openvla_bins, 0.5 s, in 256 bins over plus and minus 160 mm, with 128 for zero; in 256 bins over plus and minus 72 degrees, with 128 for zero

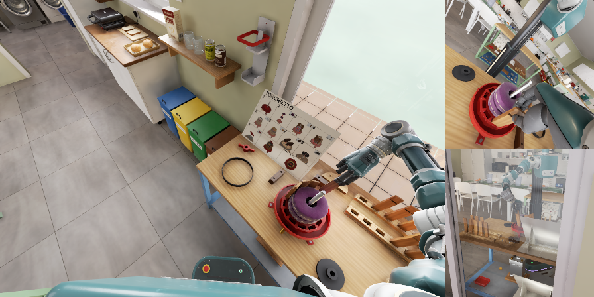R 441 118 635, -22 60 77, -80 34 -49, 5, tips 15 36 124, 24 56 125, 6 56 125, -10 43 56, -22 42 51. Base. Camera 821, 0 -58 -81

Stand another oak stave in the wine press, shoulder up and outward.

119 133 134 127 123 122 0 128 128 128 128 128 128 128 128 128 128 128 128 128 128 128 128 128 128
